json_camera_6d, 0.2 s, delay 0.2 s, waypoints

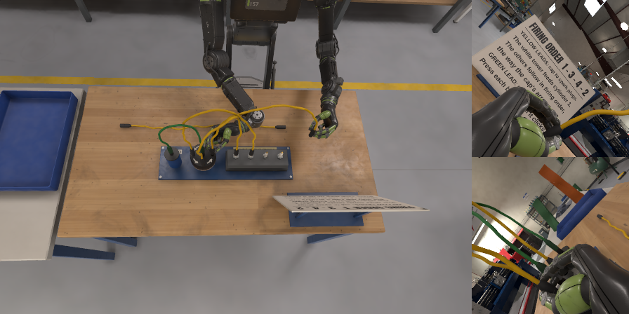R -87 -33 1048, -36 86 -36, -93 -36 8, 10, tips 15 33 124, 24 58 126, 6 59 125, -10 43 56, -22 42 51. L 301 -99 1055, -81 53 -26, -59 -76 27, 11, tips 14 -31 125, 24 -56 125, 7 -58 126, -10 -43 56, -22 -41 51. Base. Camera 1111, 6 -37 -93
{"right": {"position": [-0.087, -0.033, 1.048], "rotation": [0.064, -0.366, -0.929, -0.930, -0.359, 0.077], "gripper": 0.010, "thumb": [0.015, 0.033, 0.124], "index": [0.024, 0.058, 0.126], "middle": [0.006, 0.059, 0.125], "ring": [-0.010, 0.043, 0.056], "little": [-0.022, 0.042, 0.051]}, "left": {"position": [0.301, -0.099, 1.055], "rotation": [0.052, -0.368, -0.928, -0.590, -0.762, 0.268], "gripper": 0.011, "thumb": [0.014, -0.031, 0.125], "index": [0.024, -0.056, 0.125], "middle": [0.007, -0.058, 0.126], "ring": [-0.010, -0.043, 0.056], "little": [-0.022, -0.041, 0.051]}, "base": [0.000, 0.000, 0.000]}

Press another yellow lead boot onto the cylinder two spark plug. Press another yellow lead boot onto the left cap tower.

{"right": {"position": [-0.086, -0.026, 1.062], "rotation": [0.055, -0.365, -0.929, -0.931, -0.356, 0.085], "gripper": 0.000, "thumb": [0.018, 0.062, 0.112], "index": [0.022, 0.044, 0.120], "middle": [0.005, 0.043, 0.118], "ring": [-0.010, 0.042, 0.056], "little": [-0.021, 0.041, 0.051]}, "left": {"position": [0.301, -0.098, 1.055], "rotation": [0.053, -0.368, -0.928, -0.589, -0.762, 0.268], "gripper": 0.000, "thumb": [0.017, -0.050, 0.119], "index": [0.022, -0.047, 0.122], "middle": [0.006, -0.050, 0.122], "ring": [-0.010, -0.042, 0.056], "little": [-0.021, -0.041, 0.051]}, "base": [0.000, 0.000, 0.000]}
